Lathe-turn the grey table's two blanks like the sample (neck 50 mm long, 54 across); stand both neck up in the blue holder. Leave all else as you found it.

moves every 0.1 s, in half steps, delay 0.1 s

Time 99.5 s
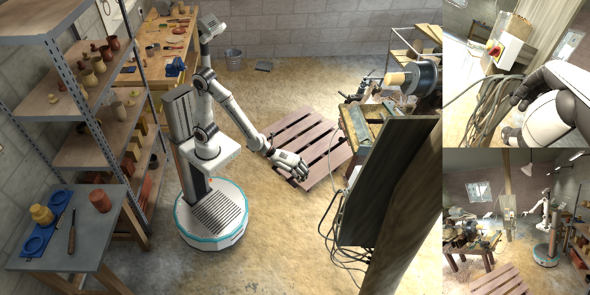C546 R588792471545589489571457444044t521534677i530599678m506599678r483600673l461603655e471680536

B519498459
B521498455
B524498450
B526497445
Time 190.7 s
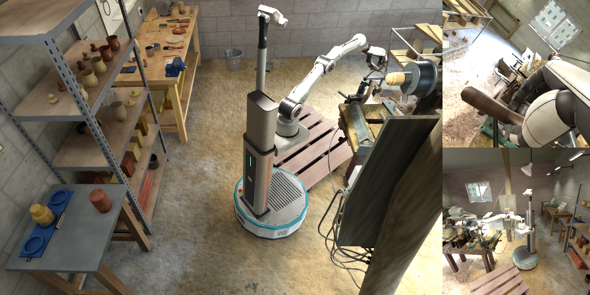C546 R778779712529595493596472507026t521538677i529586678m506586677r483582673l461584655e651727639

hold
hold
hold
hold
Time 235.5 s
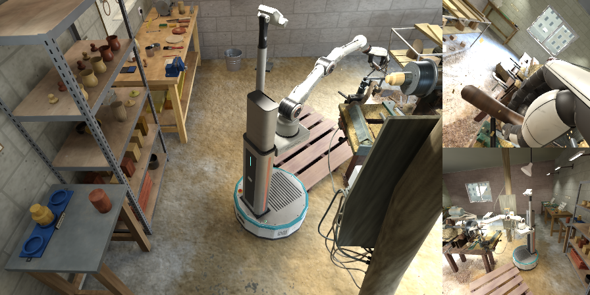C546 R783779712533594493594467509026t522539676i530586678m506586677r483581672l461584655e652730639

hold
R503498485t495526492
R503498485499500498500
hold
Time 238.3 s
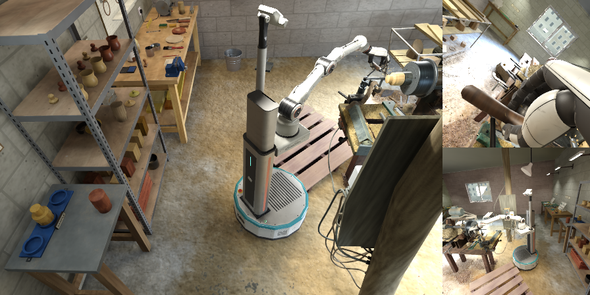C546 R783779712534594493594467509026t522539676i530586678m506586677r483581672l461584655e652729639

hold
hold
hold
hold
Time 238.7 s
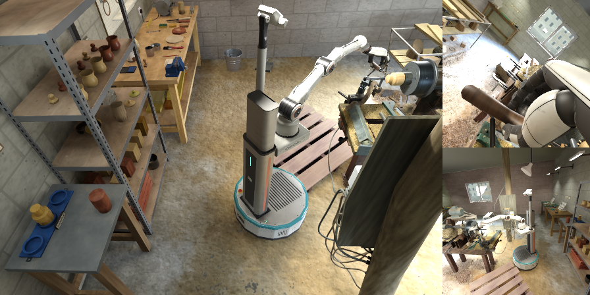C546 R783779712534594493594467509026t522539676i530586678m506586677r483581672l461584655e652729639

R503498485500498500500
hold
hold
hold
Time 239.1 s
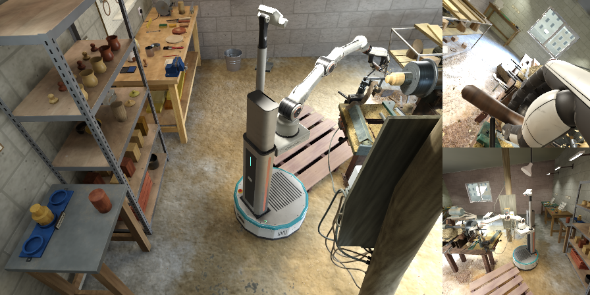C546 R783779712534594493594467510026t522539676i530587678m506585677r483581672l461584655e652728638

hold
hold
hold
Rt492526492
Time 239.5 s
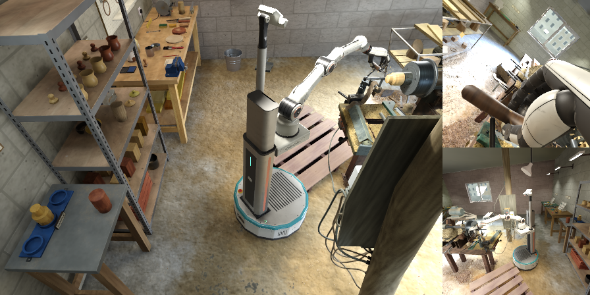C546 R783779712534594493594467510026t522539676i530587678m506585677r483581672l461584655e652728638

hold
hold
hold
hold
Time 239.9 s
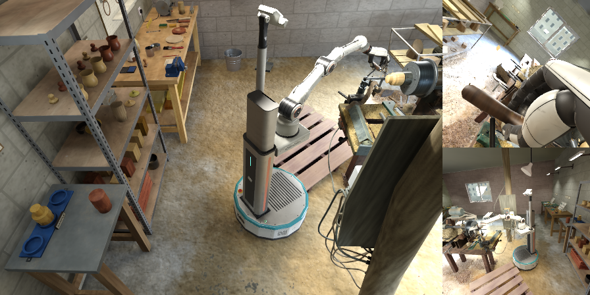C546 R783779712534594493594467510026t522539676i530587678m506585677r483581672l461584655e652728638

hold
hold
hold
hold
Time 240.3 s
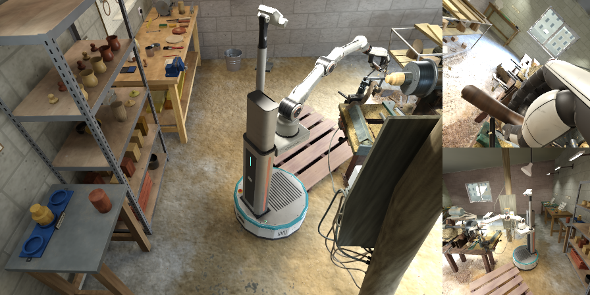C546 R783779712534594493594467510026t522539676i530586678m506585677r483581672l461584655e652728638

hold
hold
hold
hold
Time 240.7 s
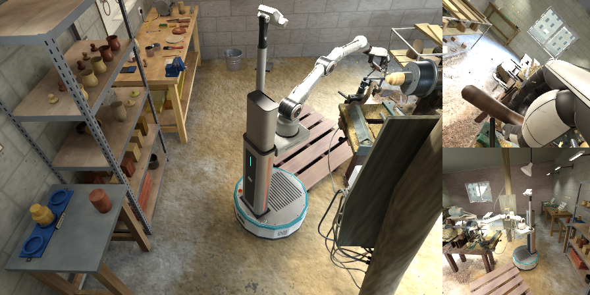C546 R783779712534594493594467510026t522539676i530586678m506585677r483581672l461584655e652728638

hold
Rt491526492
hold
hold
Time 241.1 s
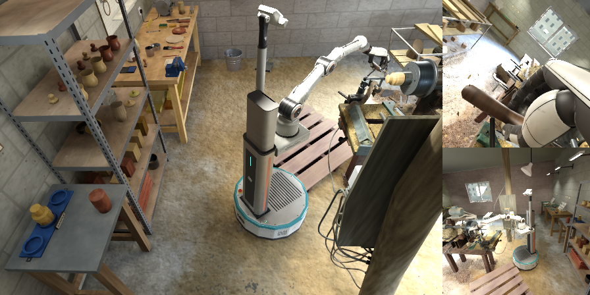C546 R783779712534594493594467510026t522539676i530586678m505585677r483581672l461584655e652728638

hold
hold
R504498487497498499500
hold
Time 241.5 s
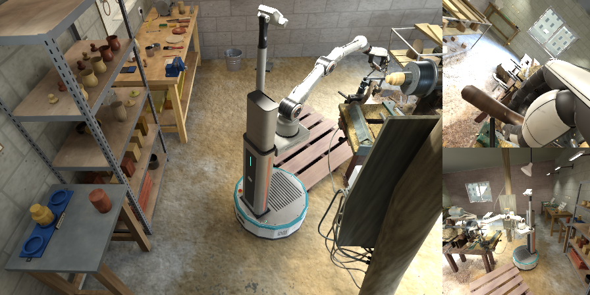C546 R783779712534594493594467510026t521538677i530586678m505585677r483581672l461584655e652728638

R502496486500500500500
hold
hold
hold
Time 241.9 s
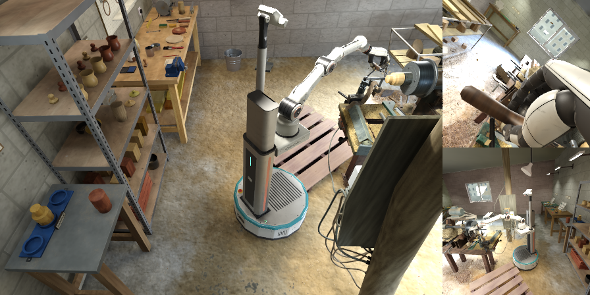C546 R783779712534594493594466511026t521538677i530586678m505585677r483581673l461584655e652728638

hold
hold
hold
hold
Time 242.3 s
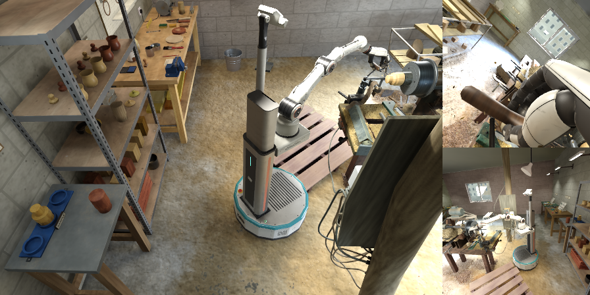C546 R783779712534594493594466511026t521538677i530586678m505585677r483581672l461584655e652728638

hold
hold
hold
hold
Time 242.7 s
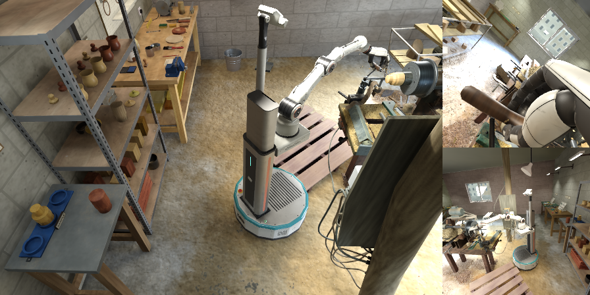C546 R783779712534594493594466511026t521538677i530586678m505585677r483581672l461584655e652728638

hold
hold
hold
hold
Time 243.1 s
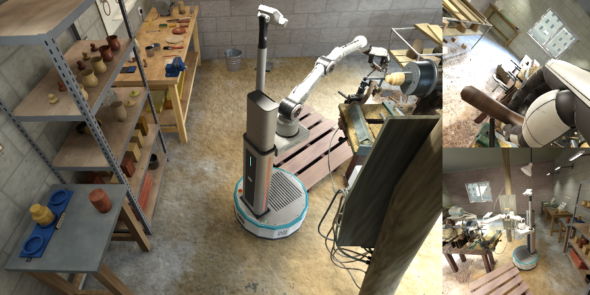C546 R783779712534594493594466511026t521538677i530586678m505585677r483581672l461584655e652728638

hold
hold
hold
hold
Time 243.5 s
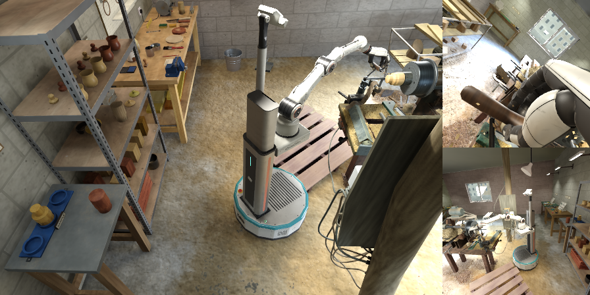C546 R783779712534594493594466511026t521538677i530586678m505585677r483581673l461584655e652728638

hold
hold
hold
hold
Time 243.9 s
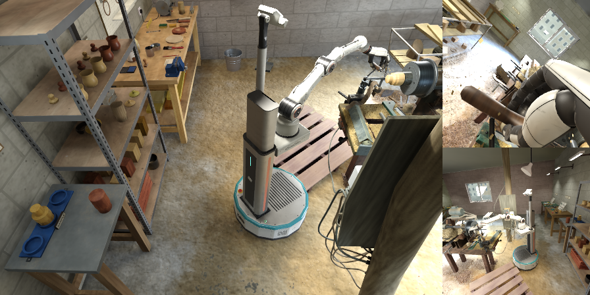C546 R783779712534594493594466511026t521538677i530586678m505585677r483581672l461584655e652728638

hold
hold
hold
R503498485
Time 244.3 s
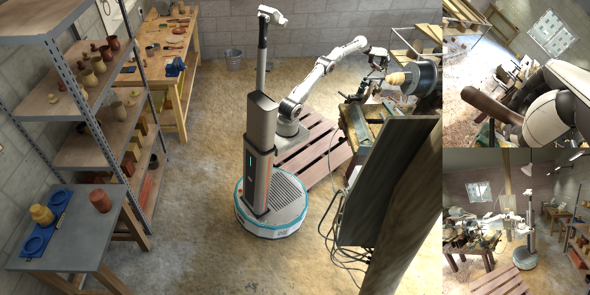C546 R783779712534594493594466511026t521538677i530586678m505585677r483581672l461584655e652728638

hold
hold
hold
hold
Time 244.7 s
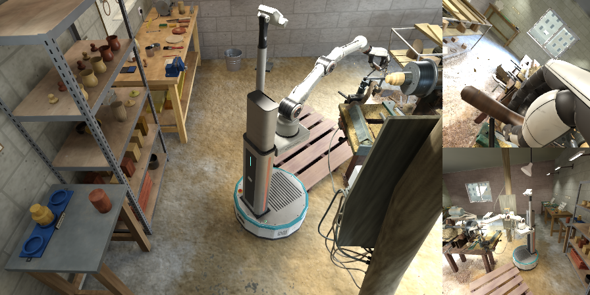C546 R783779712534594493594466511026t521538677i530586678m505585677r483581672l461584655e652728638

hold
hold
Rt493527492i500484495m501492498r500498499
hold
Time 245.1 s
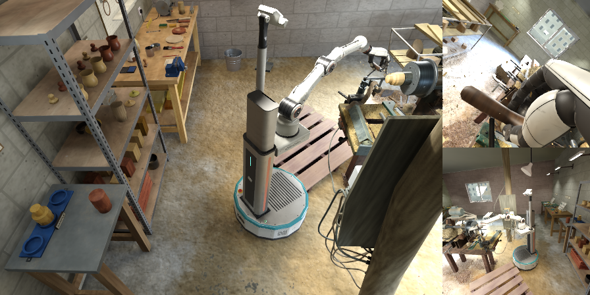C546 R783779712534594493594466511026t521538677i530586678m506585677r483581672l461584655e652728638

hold
hold
hold
hold
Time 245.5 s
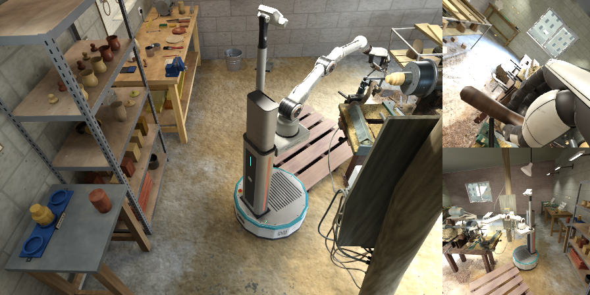C546 R783779711534594493594466510026t521538677i531585678m506585677r483581672l461584655e652728638

hold
hold
R503496487
hold
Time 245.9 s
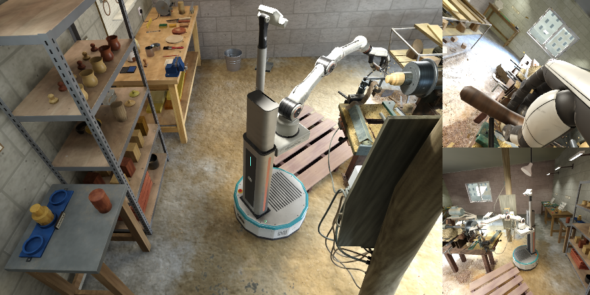C546 R783779711534594493594466510026t521538677i531585678m506585678r483581672l461584655e652728638

hold
hold
Rt494528491i498485494m500492496
hold
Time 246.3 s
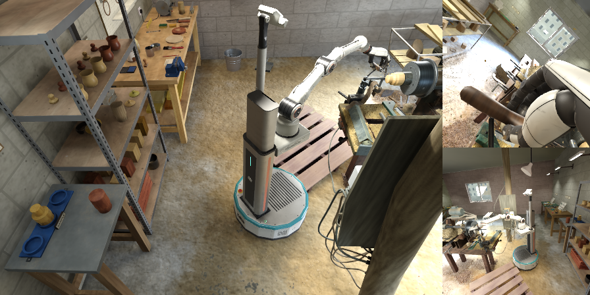C546 R783779711534594493594466510026t521538677i531585678m506585678r483581672l461584655e652728638

hold
hold
hold
hold
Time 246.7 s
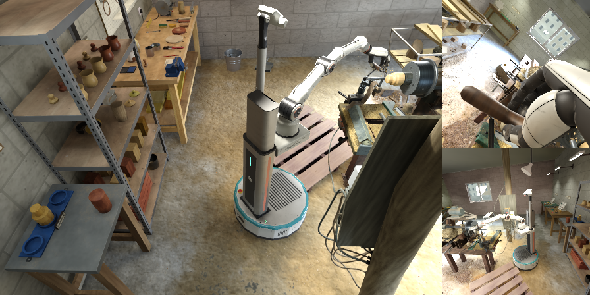C546 R783779711534594493594467511026t521538677i530586678m506585677r482581672l461584655e652728638

hold
hold
R500496487
hold
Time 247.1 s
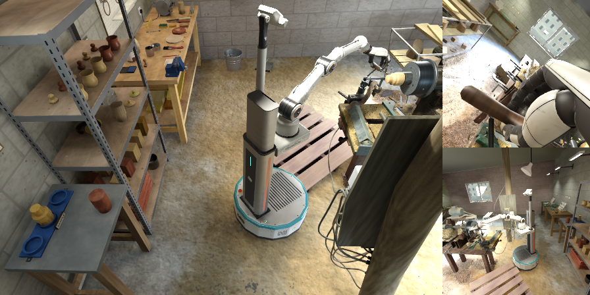C546 R783779711534594493594466511026t521538677i530586678m506585677r482581672l461584655e652728638

hold
hold
hold
hold
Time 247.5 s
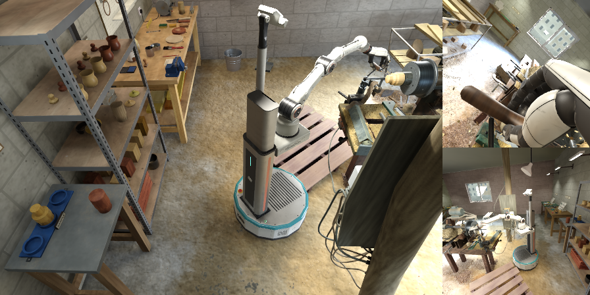C546 R783779711534594493594466511026t521538677i530586678m506585677r482581672l461584655e652727638

R503498487500502500500t495527492
hold
hold
hold
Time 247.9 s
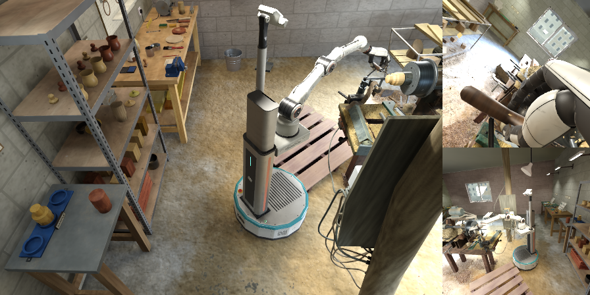C546 R783779711534594493594466510026t521538677i530586678m506585677r482581672l461584655e652728638

hold
hold
hold
hold
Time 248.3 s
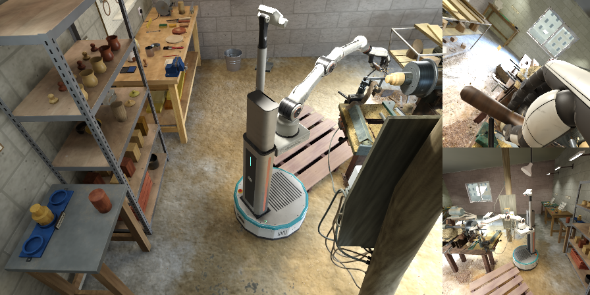C546 R783779711534594493594466510026t521538677i530586678m506585677r482581672l461584655e652728638

hold
hold
hold
hold
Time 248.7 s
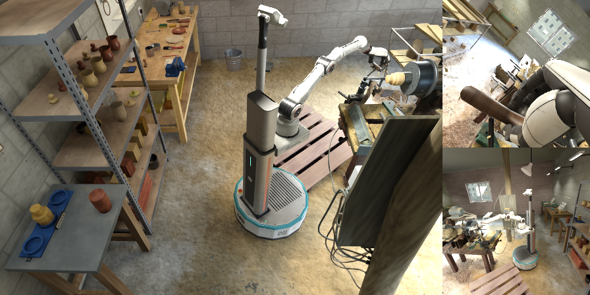C546 R783779711534594493594466510026t521538677i530586678m506585677r482581672l461584655e652728638

R502496486
hold
Rt496527492r500498500
hold
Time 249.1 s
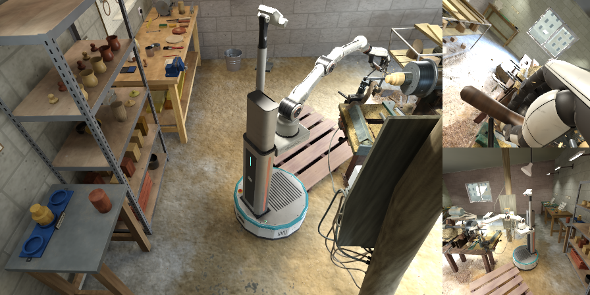C546 R783779711534594493594466510026t521538677i530586678m506585677r482581672l461584655e652727638

hold
hold
hold
hold
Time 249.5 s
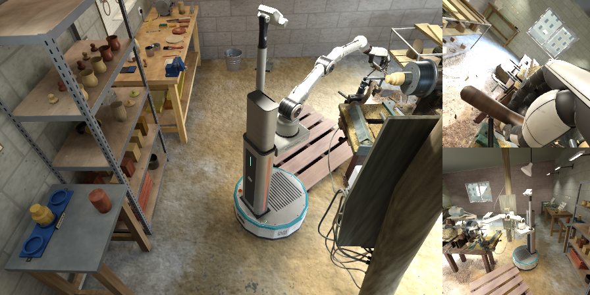C546 R783779711534594493594466510026t521538677i530586678m506585677r482581673l461584655e652727638

hold
hold
R502498486
hold
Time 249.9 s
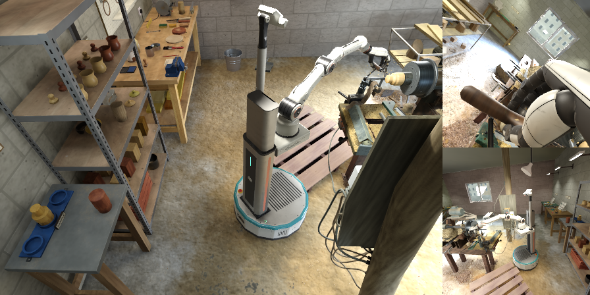C546 R783779711534594493594466510026t521538677i530586678m506585677r482581673l461584655e652727638

hold
hold
hold
hold
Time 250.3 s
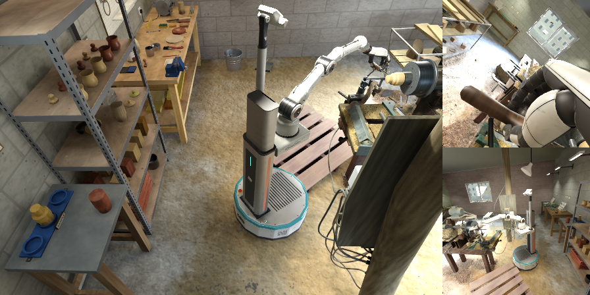C546 R783779711534594493594466510026t521538677i530586678m506585677r482581673l461584655e652727638

hold
hold
hold
Rt497527492r500497499
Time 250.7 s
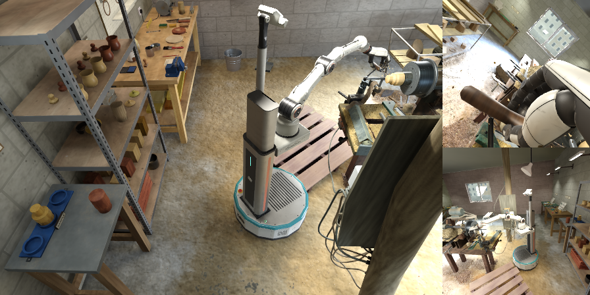C546 R783779711534594493594466510026t521538677i530586678m506585677r482581673l461584655e652727638

hold
hold
hold
hold
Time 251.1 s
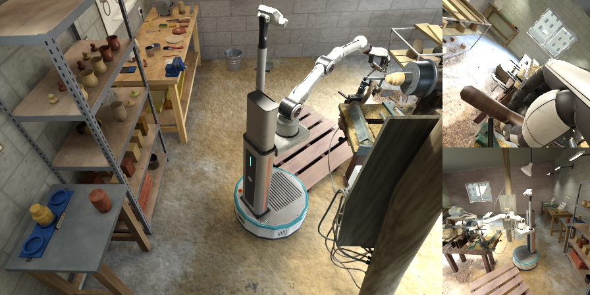C546 R783779711534594493594466510026t521538677i530586678m506585677r482581673l461584655e652727638

hold
hold
hold
hold
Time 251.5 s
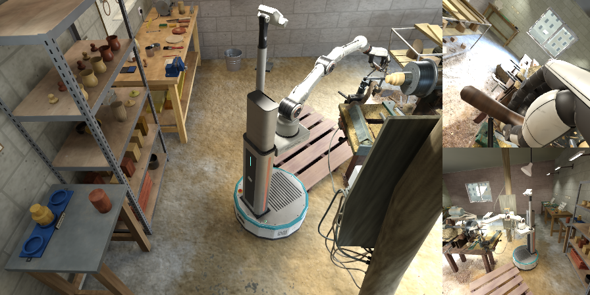C546 R783779711534594493594466510026t521538677i530586678m506585677r482581673l461584655e652727638

hold
hold
hold
hold
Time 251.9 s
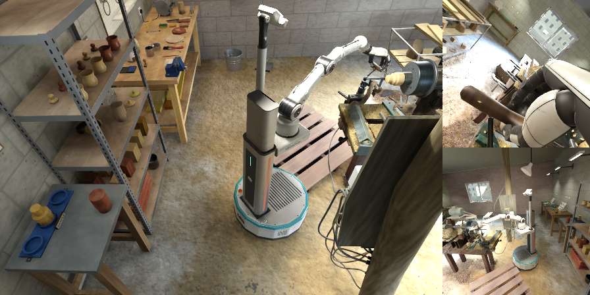C546 R783779711534594493594466510026t521538677i530586678m506585677r482581673l461584655e652727638

R502498486
hold
R502498486498502501500
hold
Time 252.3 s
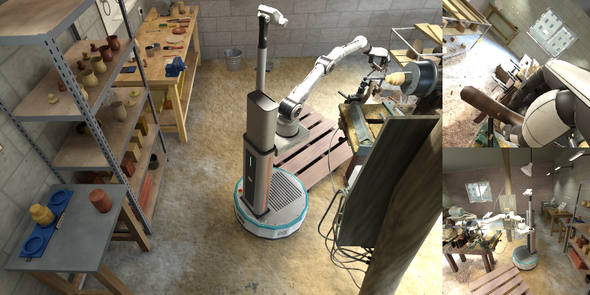C546 R783779711534594493594466510026t521538677i530586678m506585677r482581673l461584655e652727638

hold
hold
hold
hold
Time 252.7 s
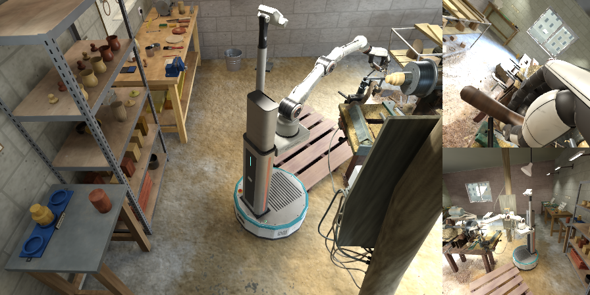C546 R783779711534594493594467510026t521538677i530586678m506585677r482581673l461584655e652728638

hold
hold
hold
hold
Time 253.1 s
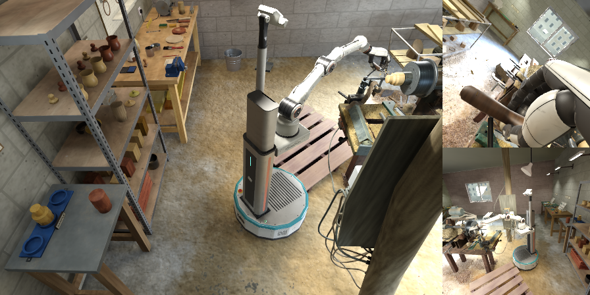C546 R783779711534594493594467510026t521538677i530586678m506585677r482581673l461584655e652728638

hold
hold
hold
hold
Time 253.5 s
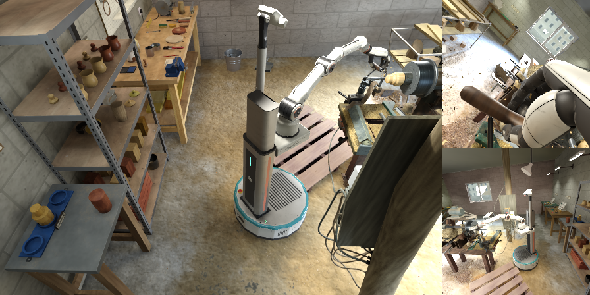C546 R783779711534594493594467510026t521538677i530586678m506585677r482581673l461584655e652728638

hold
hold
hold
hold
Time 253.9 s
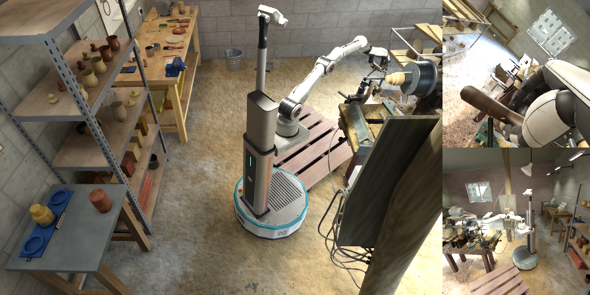C546 R783779711534594493594467510026t521538677i530586678m506585677r482581673l461584655e652728638

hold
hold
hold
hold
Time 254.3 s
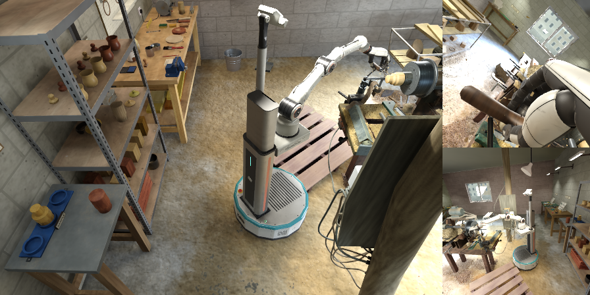C546 R783779711534594493594467510026t521538677i530586678m506585677r482581673l461584655e652728638

R502496486
hold
hold
hold
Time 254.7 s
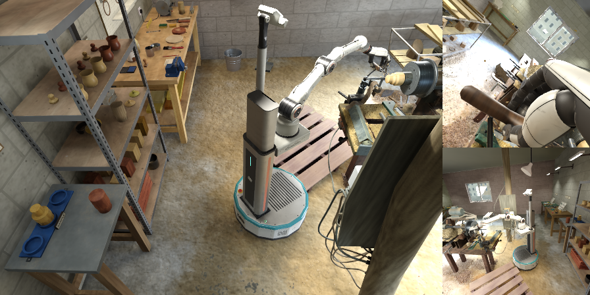C546 R783779711534594493594467510026t521538677i530586678m506585677r482581673l461584655e652728638

hold
hold
hold
hold
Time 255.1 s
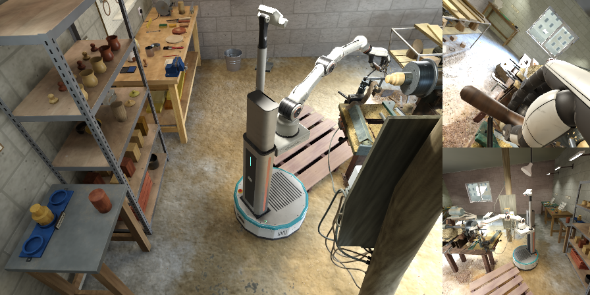C546 R783779711534594493594467510026t521538677i530586678m506585677r482581673l461584655e652728638

hold
hold
hold
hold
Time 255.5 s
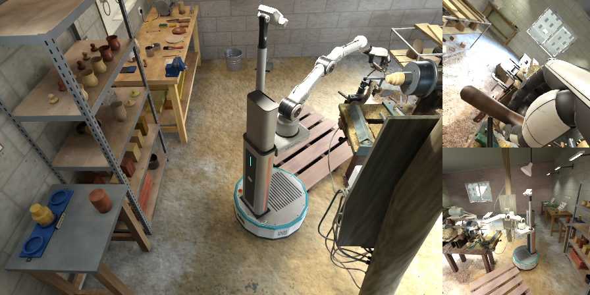C546 R783779711534594493594467510026t521538677i530586678m506585677r482581673l461584655e652728638

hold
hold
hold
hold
